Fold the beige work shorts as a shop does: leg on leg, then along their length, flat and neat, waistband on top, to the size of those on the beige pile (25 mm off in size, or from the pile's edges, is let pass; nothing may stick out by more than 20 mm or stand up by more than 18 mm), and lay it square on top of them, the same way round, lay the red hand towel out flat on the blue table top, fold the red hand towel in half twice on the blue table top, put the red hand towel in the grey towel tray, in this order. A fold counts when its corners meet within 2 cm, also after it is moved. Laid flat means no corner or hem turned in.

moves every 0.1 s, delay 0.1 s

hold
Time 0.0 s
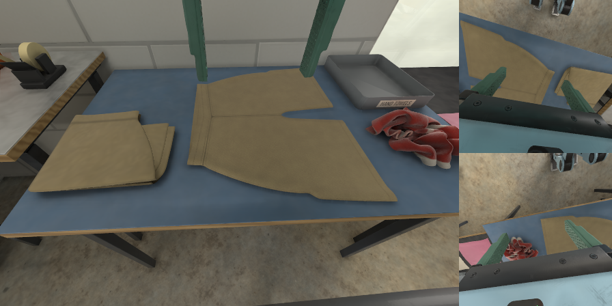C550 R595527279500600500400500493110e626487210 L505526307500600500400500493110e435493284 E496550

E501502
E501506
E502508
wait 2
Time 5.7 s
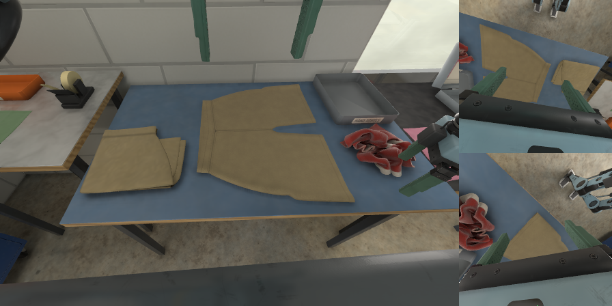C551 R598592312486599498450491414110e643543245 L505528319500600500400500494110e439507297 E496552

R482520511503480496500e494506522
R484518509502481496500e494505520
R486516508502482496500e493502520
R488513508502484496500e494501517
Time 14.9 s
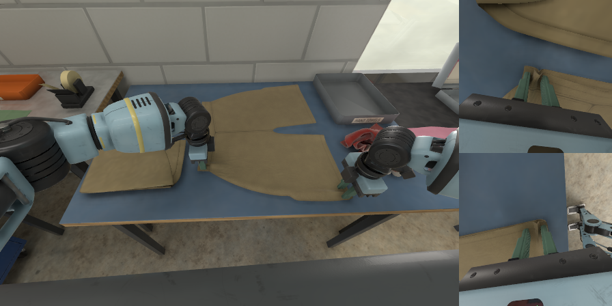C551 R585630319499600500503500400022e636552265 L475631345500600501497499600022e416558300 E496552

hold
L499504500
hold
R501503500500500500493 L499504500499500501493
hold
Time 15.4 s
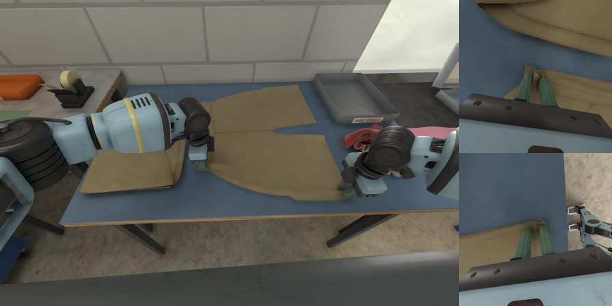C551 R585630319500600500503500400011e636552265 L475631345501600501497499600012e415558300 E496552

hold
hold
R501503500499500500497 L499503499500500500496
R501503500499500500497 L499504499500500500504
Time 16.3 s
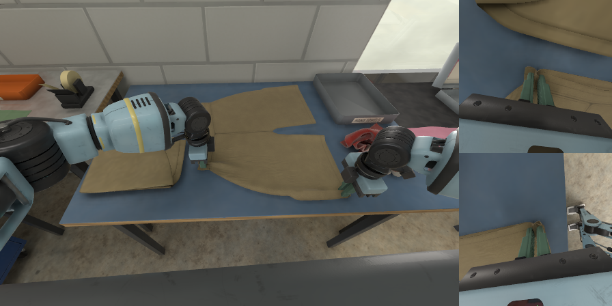C551 R585630319499600500503500400007e636552265 L475631345500600501497499600008e416558300 E496552

L499504499500499500500
hold
hold
hold
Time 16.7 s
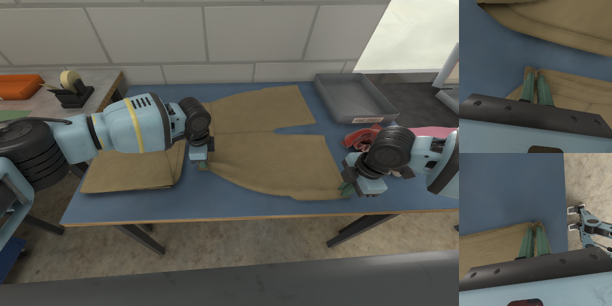C551 R585630319499600500503500400007e636552265 L475631345500600501497499600008e415558300 E496552

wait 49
R500500500 L499503499
R500497500 L499501499
R500492499500500500495 L499498498
R500488498 L499496498
R500485497 L499493497
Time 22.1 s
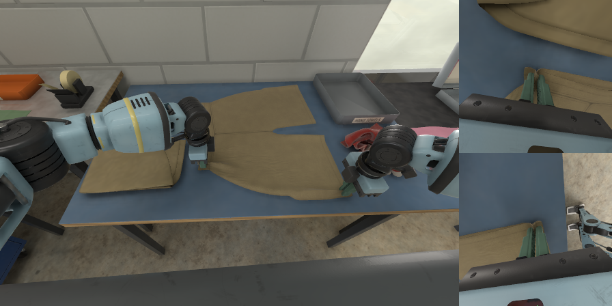C551 R585628318499600500503500400003e636552264 L475630344500600501497499600008e415558299 E496552

R500483497 L500492496
R500480496 L501491494
R500479495 L501490492
R500479494 L500490490
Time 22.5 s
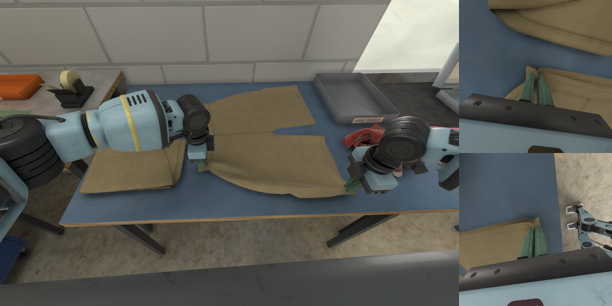C551 R585621317499600500503500400002e637550262 L475627343500600501497499600008e413556299 E496552

R501479494 L500490490
R501479494 L501491489
R500480494 L501492489
R500483494 L501493490
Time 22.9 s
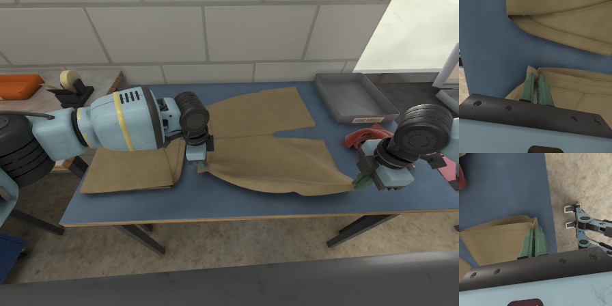C551 R585611314499600500503500400002e639546259 L476622338500600501497499600008e410554299 E496552

R500486495 L500494491
R500492497 L500496495
L500499498
hold
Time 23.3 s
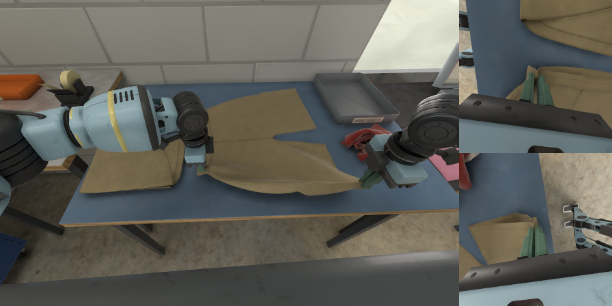C551 R585606312499600500503500400002e639545258 L476620335500600501497499600008e409553299 E496552

hold
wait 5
R500494498 L500496497
R500487496 L501492493
R501481495 L501489490
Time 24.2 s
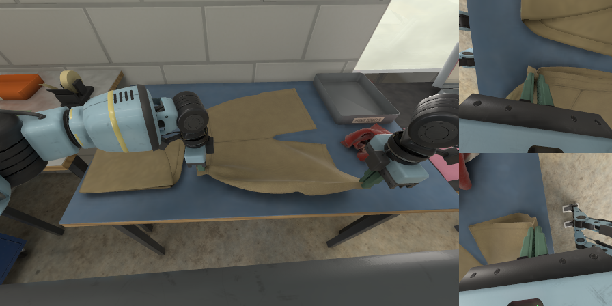C551 R585604312500600500503500400002e640545257 L476619334500600501497499600008e408552298 E496552

R501480495 L501488488
R500478495 L501486486e495490499
R500476494 L501485486499500500500e495489499
R500475493 L501485485
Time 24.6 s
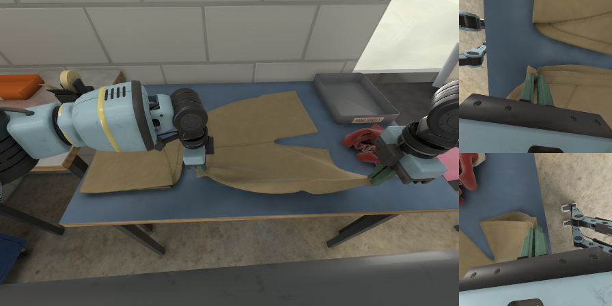C551 R586597310500600500503500400002e640543256 L477615330500600501497499600008e407550298 E496552

R500476494 L501486484
R500476494 L501484484
R500476494 L501485485
R500478495 L501486485
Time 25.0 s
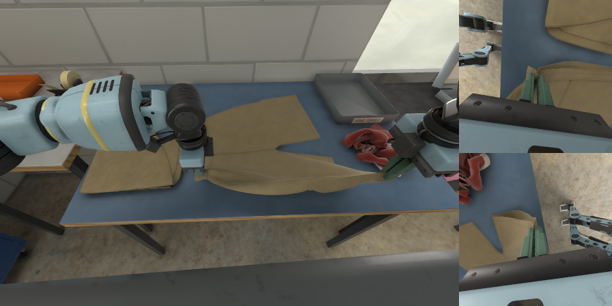C551 R586586307500600500504500400002e641541255 L477608323500600501496499600008e405547298 E496552

R500479495 L501486486
R500481495 L501487487
R500482495 L501489487
R500485497 L500490488
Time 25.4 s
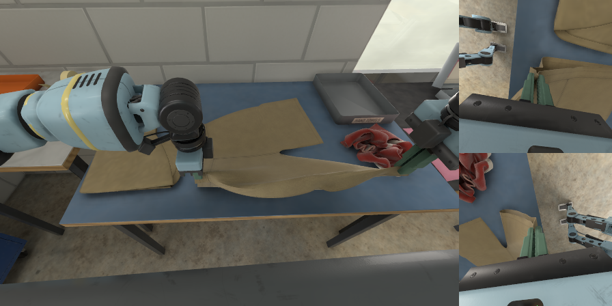C551 R586577305500600500504500400002e641539254 L478602317500600501496499600008e403544297 E496552

R500487497 L500491490
R500489497 L500493492
R500491498500501500500 L501494494
R500495499 L500496496
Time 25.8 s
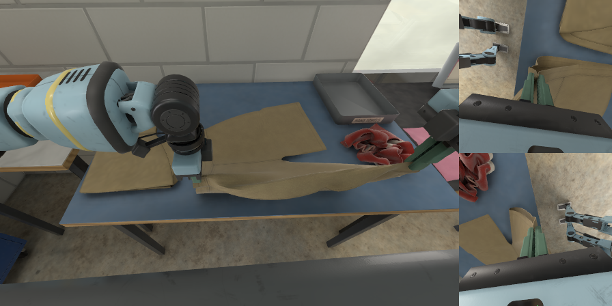C551 R586571304500600500504500400002e641538255 L478598313500600500496500600008e402542297 E496552

hold
hold
hold
hold
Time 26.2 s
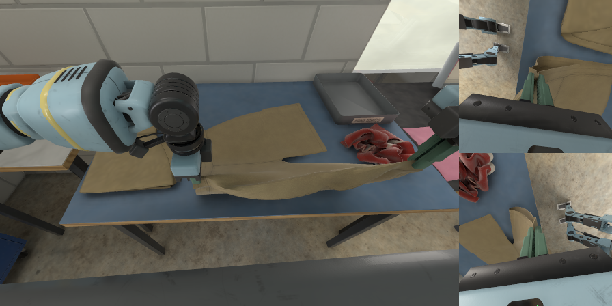C551 R586570303500600500503500400002e641538255 L478598312500600500496500600008e402542297 E496552

hold
hold
hold
hold
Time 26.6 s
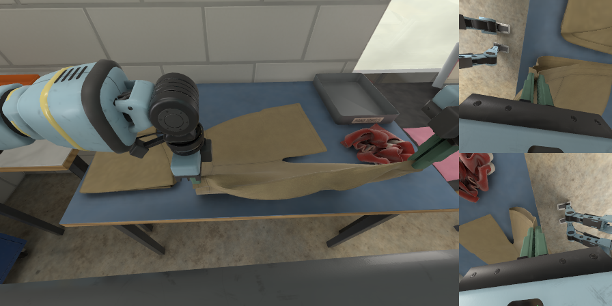C551 R586570303500600500503500400002e641538255 L478598312500600500496500600008e402542297 E496552

hold
hold
hold
hold
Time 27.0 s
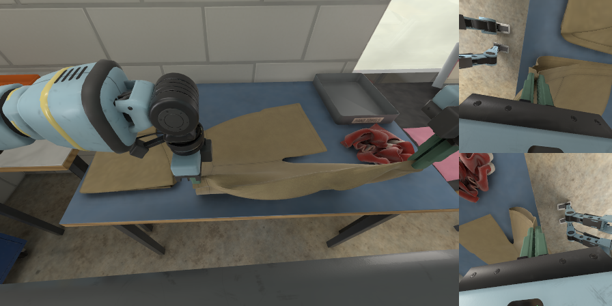C551 R586570303500600500503500400002e641538255 L478598312500600500496500600008e402542297 E496552

hold
hold
hold
hold
hold
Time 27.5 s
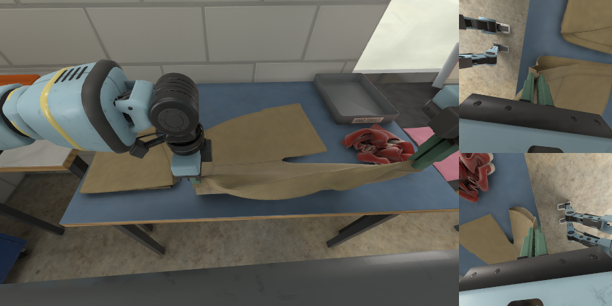C551 R586570303500600500503500400002e641538255 L478598312500600500496500600008e402542297 E496552

hold
R499500507 L500500504
R498501515500499500500e496497512 L499501508
R498502521 L498502511e502497501
R497501524500499500500 L498502512500499500500
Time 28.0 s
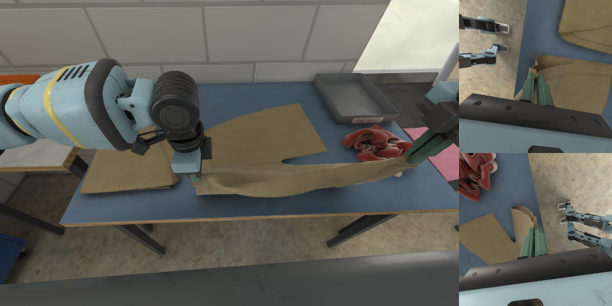C551 R585571307500600500504500400002e640537257 L477598314500600500496500600008e402542297 E496552

R497501527 L498501514
R497502529500499500500 L498502515500499500500
R497503532501498500500 L498503517
R497503534 L498503518500499500500
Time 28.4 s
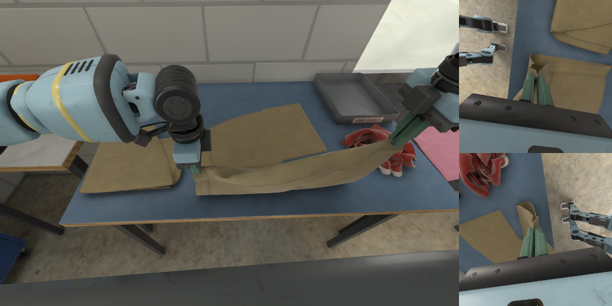C551 R584571319499600499505499400002e636537266 L477599320500600500495500600008e403541297 E496552

R496503535500499499500 L497503518501498500500
R496503535500499499500 L497502519
R496503534501498500500e485496521 L498502518500499500500
R497502533 L498502518500499500500
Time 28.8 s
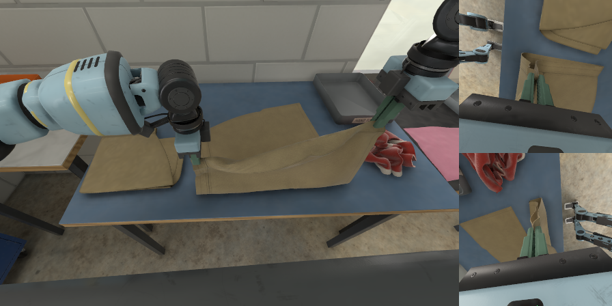C551 R582573336500600499508499400002e628538278 L476600329500600500493500600008e405543298 E496552

R497501532501499500500 L498502517
R497503531500499499500 L497503516500499500500
R497502528500499499500 L498502515500498500500
R497502525500499500500 L498502513
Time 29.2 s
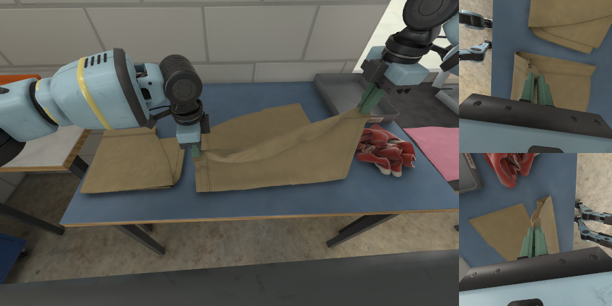C551 R581574349500600499509499400002e621537287 L474602336500600500491500600008e407544299 E496552

R498501522501499500500 L499501511
R498501517501499500500 L499501509
R499500510 L499501505
hold
